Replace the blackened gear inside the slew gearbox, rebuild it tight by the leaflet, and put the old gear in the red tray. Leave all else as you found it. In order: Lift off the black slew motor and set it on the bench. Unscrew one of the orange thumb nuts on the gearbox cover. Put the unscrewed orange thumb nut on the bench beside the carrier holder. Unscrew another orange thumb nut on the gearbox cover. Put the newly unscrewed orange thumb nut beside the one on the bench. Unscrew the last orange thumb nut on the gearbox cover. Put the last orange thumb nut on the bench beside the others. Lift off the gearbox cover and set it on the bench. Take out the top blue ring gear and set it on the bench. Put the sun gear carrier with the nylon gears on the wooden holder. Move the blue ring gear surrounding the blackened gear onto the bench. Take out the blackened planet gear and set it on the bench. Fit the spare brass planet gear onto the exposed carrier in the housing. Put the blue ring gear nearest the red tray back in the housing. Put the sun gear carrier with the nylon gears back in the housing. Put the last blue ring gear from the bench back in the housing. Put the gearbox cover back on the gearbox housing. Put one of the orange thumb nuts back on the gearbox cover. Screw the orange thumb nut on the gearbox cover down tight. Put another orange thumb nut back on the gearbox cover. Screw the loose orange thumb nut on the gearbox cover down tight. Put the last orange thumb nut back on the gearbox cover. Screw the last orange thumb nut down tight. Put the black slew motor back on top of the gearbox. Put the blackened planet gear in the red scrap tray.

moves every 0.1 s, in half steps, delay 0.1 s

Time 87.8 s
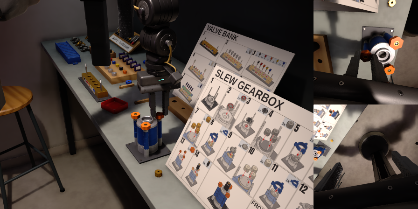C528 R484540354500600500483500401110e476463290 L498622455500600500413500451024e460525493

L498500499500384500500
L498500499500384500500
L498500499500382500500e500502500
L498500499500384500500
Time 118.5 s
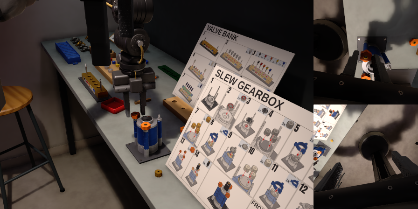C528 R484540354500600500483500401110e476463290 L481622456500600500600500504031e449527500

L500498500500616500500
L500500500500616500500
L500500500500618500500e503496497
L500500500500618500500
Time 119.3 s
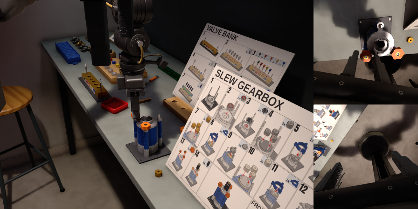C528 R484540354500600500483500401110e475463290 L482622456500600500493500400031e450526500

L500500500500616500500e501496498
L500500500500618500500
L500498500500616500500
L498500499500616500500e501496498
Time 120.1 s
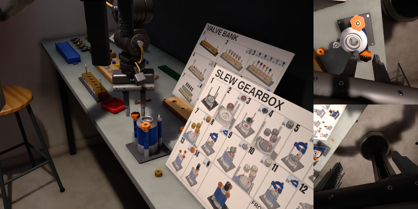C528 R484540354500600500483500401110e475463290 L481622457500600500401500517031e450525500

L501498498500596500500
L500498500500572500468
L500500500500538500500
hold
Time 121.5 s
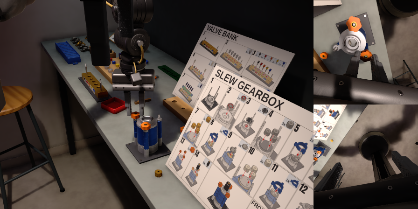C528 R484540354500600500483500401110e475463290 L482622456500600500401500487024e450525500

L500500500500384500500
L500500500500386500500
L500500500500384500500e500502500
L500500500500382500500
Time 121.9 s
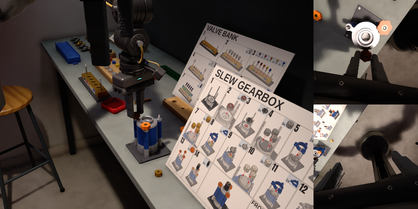C528 R484540354500600500483500401110e475463290 L481622456500600500444500417024e450526500

L500500500500384500500
L500500500500382500500e500502500
L500500500500384500500
L500500500500382500500
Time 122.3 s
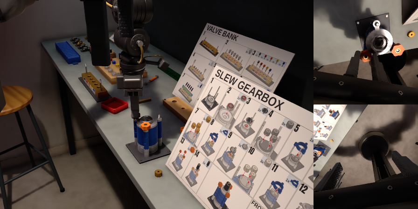C528 R484540354500600500483500401110e475463290 L481622456500600500524500403024e450526500

L500500500500384500500e500496503
L500500500500384500500
L502500501500384500500
L502500501498382499500
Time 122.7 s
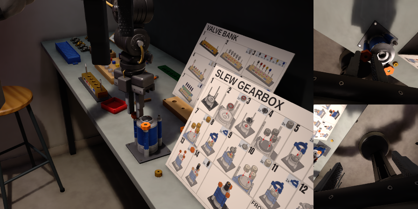C528 R484540354500600500483500401110e476462290 L481622456500600500588500452024e450526500

L502500501498382499500e496498502
L500500500500382500500
L500500500501384498500
L500500500500386500500
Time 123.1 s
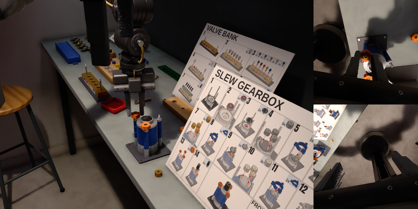C528 R484540354500600500483500401110e476462290 L482621456500600500594500533024e450527500

L500500500500384500500
L499500502500388500500e498496499
L499500502500404500500
L499500502500432500510
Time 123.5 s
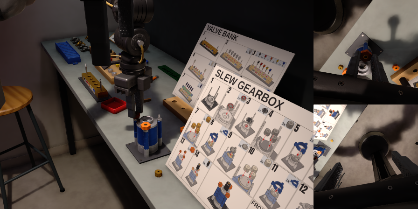C528 R484540354500600500483500401110e475464290 L482621456500600500541500591024e449527500

L500500500500460500507
hold
hold
hold
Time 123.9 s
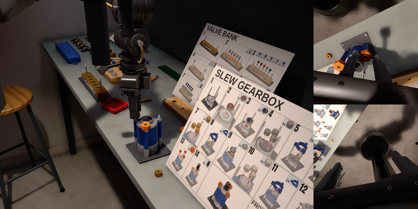C528 R484540354500600500483500401110e475463290 L482622456500600500517500598031e449527500

hold
L500500500500500500500
hold
hold
L498498499500546500500
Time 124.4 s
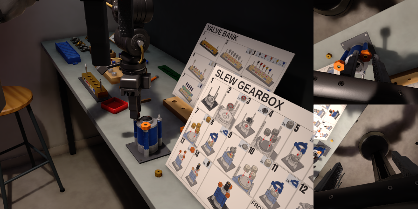C528 R484540354500600500483500401110e475463290 L482622456500600500518500598031e449527500

L498498499500592500500
L500500500500614500500e501498498
L500500500500616500500
L500500500501618498500
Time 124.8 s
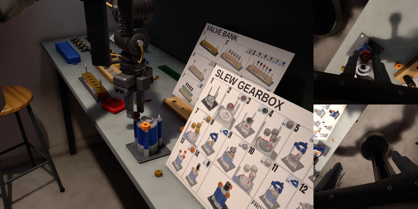C528 R484540354500600500483500401110e475463290 L482621456500600500578500562031e449527500

L500500500501618498500e501498498
L500500500500616500500
L500498500500616500500
L498500499500616500500e501496498
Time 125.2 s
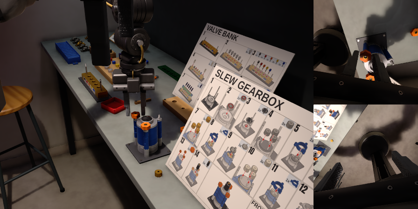C528 R484540354500600500483500401110e475463290 L482621456500600500599500483031e449527501

L500500500501616498500
L500500500501618498500
L500500500500616500500e503496497
L500500500502616501500
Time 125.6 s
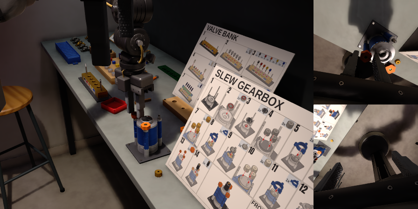C528 R484540354500600500483500401110e475463290 L481622456500600500554500416031e449526500

L500498500500618500500
L498500499500618500500e500496500
L500500500500616500500
L500498500501616498500
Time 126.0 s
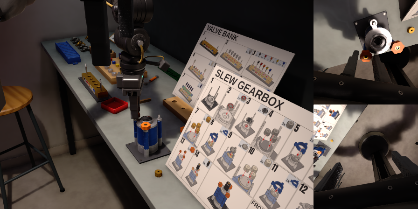C528 R484540354500600500483500401110e476463290 L482621456500600500472500404031e450525500

L498500499500616500500
L498500499500618500500e501496498
L500500500500616500500
L500498500500616500500
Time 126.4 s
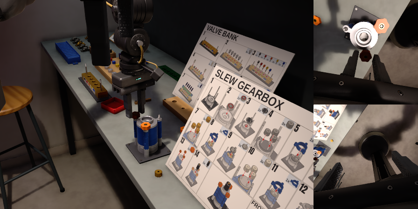C528 R484540354500600500483500401110e476463290 L481621456500600500411500455031e450525500

L500500500500616500500e501496498
L500500500500618500500
L500500500500614500500
L500500500500606500500
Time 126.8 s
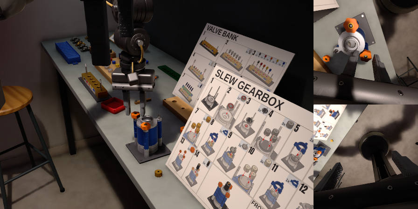C528 R484540354500600500483500401110e476463290 L481621456500600500407500536031e450525500

L500500500500588500469
L500500500500554500500e503494497
hold
hold
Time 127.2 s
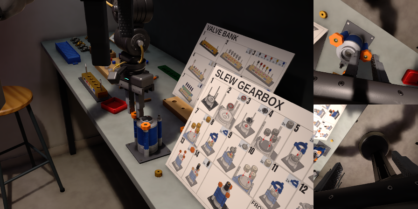C528 R484540354500600500483500401110e476463290 L482622456500600500430500571025e450524500

hold
hold
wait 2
L498498499502454501500
L498498499500408500500
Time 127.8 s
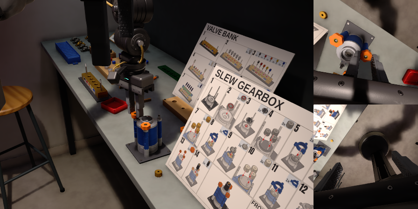C528 R484540354500600500483500401110e476463290 L482622456500600500422500563024e450524500

L498498499500384500500
L498498499500384500500e501498498
L500498500500384500500
L500498500500384500500
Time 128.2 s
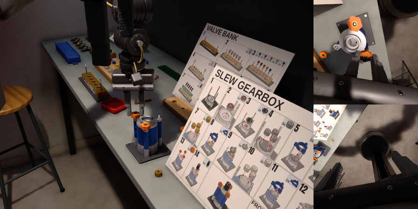C528 R484540354500600500483500401110e476463290 L481622456500600500401500484024e450525500

L500498500500384500500
L500498500500382500500e501498498
L500498500500384500500
L500498500500384500500
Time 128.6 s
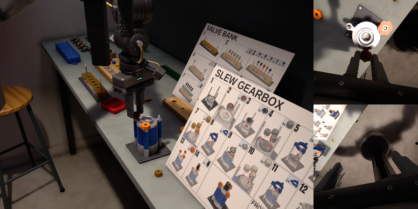C528 R484540354500600500483500401110e475463290 L481622456500600500445500416024e450525500

L500498500498384499500e497500500
L500498500498382499500
L500498500500384500500
L500498500499384502500
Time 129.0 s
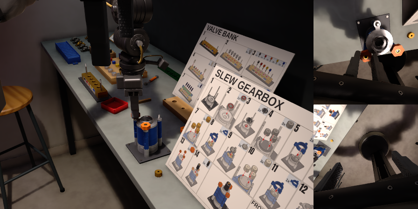C528 R484540354500600500483500401110e475463290 L481622456500600501525501403024e450526500

L500498500498384499500e500496500
L502498501498382499500
L502498501498384499500
L502498501498382499500
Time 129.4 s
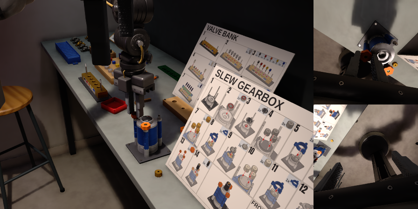C528 R484540354500600500483500401110e476462290 L481621456500600500589500454024e450526500

L502498501500384500500e497502500
L499498502500384500500
L499498502501382498500e499496502
L499498502500384500500
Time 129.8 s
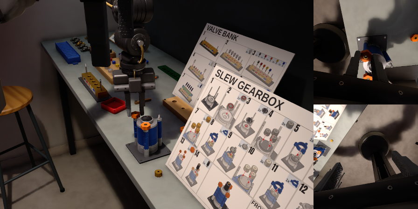C528 R484540354500600500483500401110e475463290 L482621456500600500593500536024e449527500

L499498502500386500500
L499498502500384500500
L499498502500396500500e498500499
L499498502500412500510
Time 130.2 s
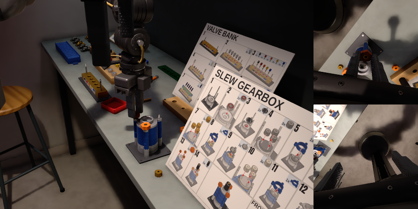C528 R484540354500600500483500401110e476463290 L482621456500600500540500592024e449527501

L499498502500448500506
L499498502500478500500
L498500499500496500500
L498500499
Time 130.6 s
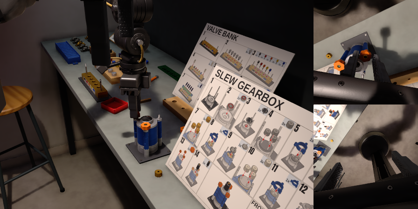C528 R484540354500600500483500401110e475463290 L481621457500600500517500599030e449527501

hold
hold
L500500500
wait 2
L500500500500546500500
L500500500500592500500e501498498
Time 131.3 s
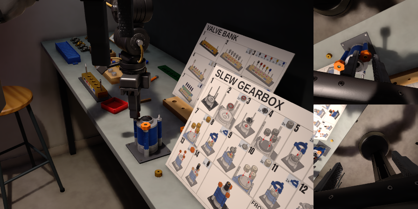C528 R484540354500600500483500401110e475463290 L481621456500600500520500598030e449528501

L500500500500614500500
L500500500500618500500
L500500500500616500500e501494498
L500500500501616498500
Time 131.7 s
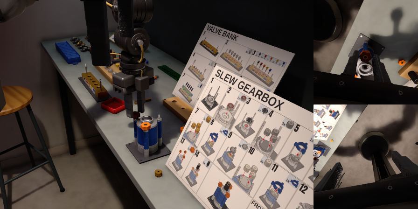C528 R484540354500600500483500401110e475463290 L481621457500600500585500553030e449527501

L501498498501618498500
L500498497500616500500
L498500499500618500500e503496497
L500500500500614500500
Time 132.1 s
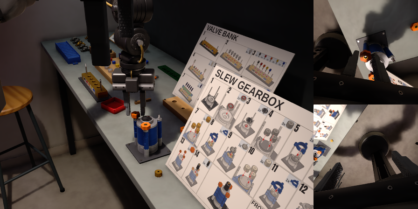C528 R484540354500600500483500401110e475463290 L482621456500600500596500472030e449527500

L500500500501616498500
L500500500501616498500e501498498
L500500500500618500500
L500498500500616500500
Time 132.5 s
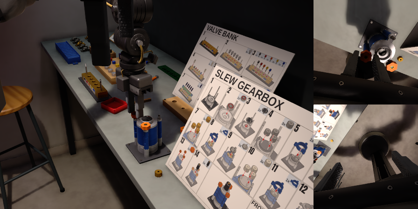C528 R484540354500600500483500401110e475463290 L482621456500600500544500410030e449526500

L498500499500616500500e501496498
L500500500500616500500
L500500500500618500500
L500500500500616500500e501496498
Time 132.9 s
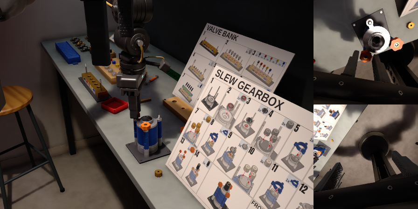C528 R484540354500600500483500401110e476463290 L482621456500600500463500407030e449526500

L500500500500616500500
L500500500500616500500
L498500499500616500500
L500500500501616498500e501494498
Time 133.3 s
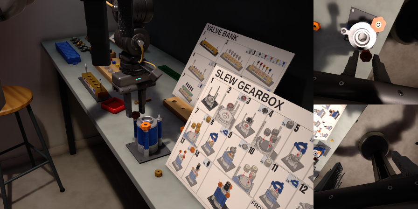C528 R484540354500600500483500401110e476463290 L482621456500600500406500465030e450525500

L500500500500618500500
L501498498500616500500
L500498500500600500500
L500500500500580500469
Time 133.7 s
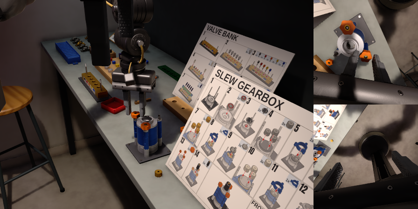C528 R484540354500600500483500401110e476463290 L482621456500600500411500545030e450525500

L500500500500548500500e503494497
hold
hold
hold
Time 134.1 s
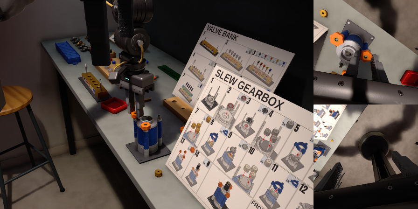C528 R484540354500600500483500401110e475463290 L482621456500600500427500568024e450524500

hold
hold
L498500499500454500500
L498500499500408500500
L498500499500384500500
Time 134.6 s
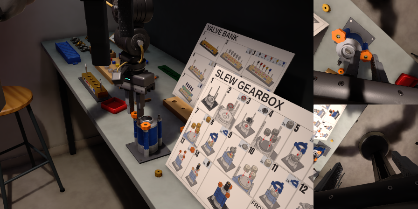C528 R484540354500600500483500401110e475463290 L482621456500600500409500542024e450525500

L500500500500386500500e501496498
L500500500500384500500
L500500500500384500500
L500500500500384500500
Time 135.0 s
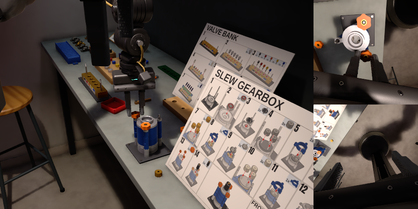C528 R484540354500600500483500401110e475463290 L481621456500600500408500462024e450525500

L500500500500382500500e502498501
L500500500500384500500
L500500500500382500500
L500500500500382500500
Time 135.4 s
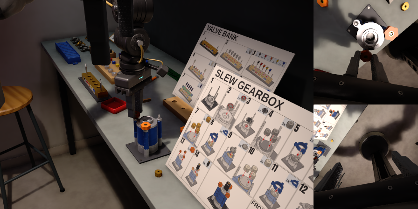C528 R484540354500600500483500401110e476462290 L481621456500600500466500406024e450525500

L500500500500382500500e499498502
L500500500498382499500
L500500500500384500500
L502500501500384500500
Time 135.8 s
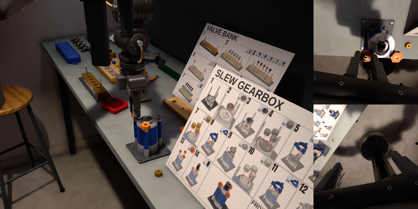C528 R484540354500600500483500401110e476463290 L481621456500600500548500413024e450526500

L502500501498386499500e497500500
L502500501500382500500
L502500501500382500500
L502500501500382500500
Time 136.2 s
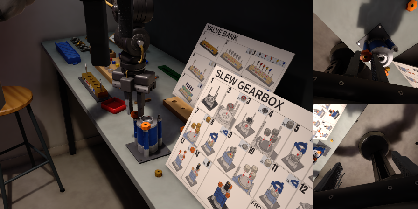C528 R484540354500600500483500401110e476463290 L481621456500600500597500477024e449527500

L502500501500384500500e499498502
L499500502501384498500
L499500502501384498500
L499500502500382500500e499498502
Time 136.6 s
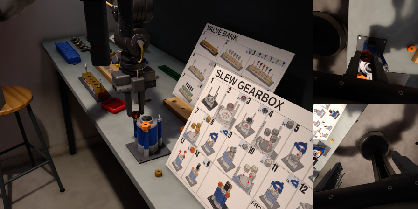C528 R484540354500600500483500401110e476463290 L482621456500600500583500556024e449527500

L499500502500386500500
L499500502500400500500
L499500502500420500510
L500500500500452500506
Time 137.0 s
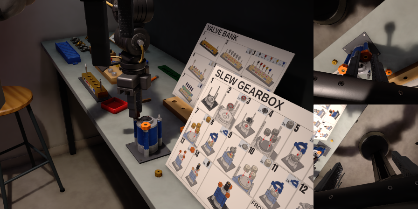C528 R484540354500600500483500401110e476463290 L482621456500600500526500597024e449527501

hold
L500500500500496500500
hold
hold
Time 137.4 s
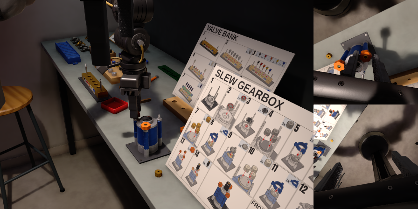C528 R484540354500600500483500401110e476463290 L482621456500600500517500599030e449527501

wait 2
L498500499500546500500
L500500500500594500500e501494498
L500500500501616498500
L500498500501616498500
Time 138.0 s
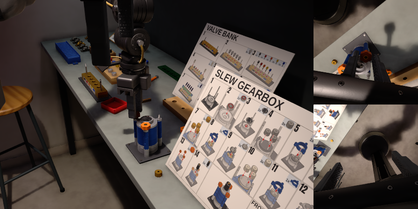C528 R484540354500600500483500401110e476463290 L482621456500600500556500583030e449527500

L498498499500618500500
L499500502502616501500e503494497
L499500502500618500500
L500500500500618500500
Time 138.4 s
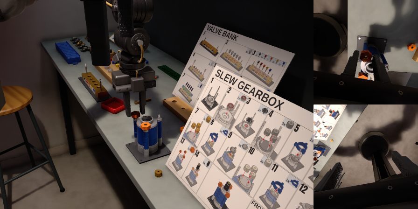C528 R484540354500600500483500401110e475463290 L481621457500600500599500515030e449527500

L501500498500618500500e504494498
L501500498501616498500
L501500498500616500500
L498500499500616500500
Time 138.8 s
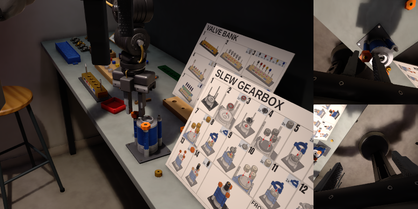C528 R484540354500600500483500401110e476463290 L482621456500600500577500436030e450526500

L500500500500616500500e500494500
L499500502500616500500
L500498500500616500500
L498500499500616500500
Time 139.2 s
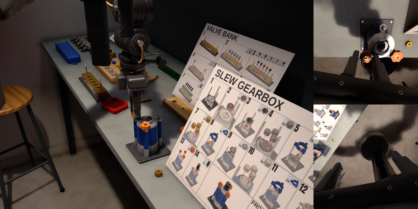C528 R484540354500600500483500401110e476463290 L482621456500600500504500400030e450526500

L500500500500616500500e501496498
L500500500500614500500
L500498500501616498500
L498500499500618500500e500496500
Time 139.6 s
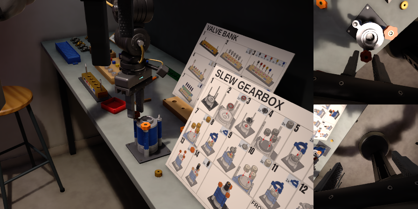C528 R484540354500600500483500401110e476463290 L482621456500600500429500430030e450525500

L498500499500616500500
L500500500500616500500
L500500500500618500500
L500500500500616500500e503494497
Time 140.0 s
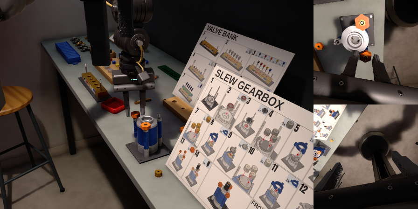C528 R484540354500600500483500401110e476463290 L481621456500600500400500507030e450525500

L500500500500600500500
L501498498500584500469
L500500500500548500500
hold
